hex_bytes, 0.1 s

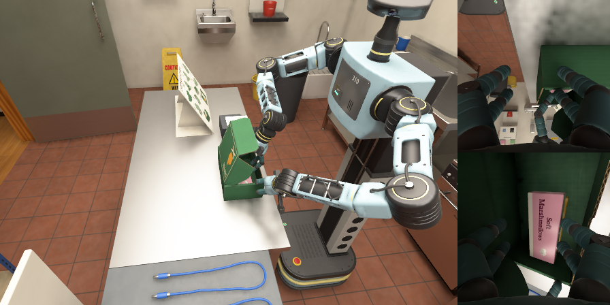R 79 729 763, -43 90 -5, 90 43 12, 69, tips 19 -43 131, 19 42 131, -19 42 131, -19 -43 131. L 170 749 658, -9 78 62, -99 -2 -13, 59, tips 18 38 131, 19 -38 132, -19 -38 131, -19 37 130. Base. Camera 834, 2 66 75, 100 -2 0

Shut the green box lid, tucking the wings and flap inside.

7FC80380B7F27F980261F80080080080080080080080080080080080080080080080080080078D80080080080080080080080080080080D80F800800800
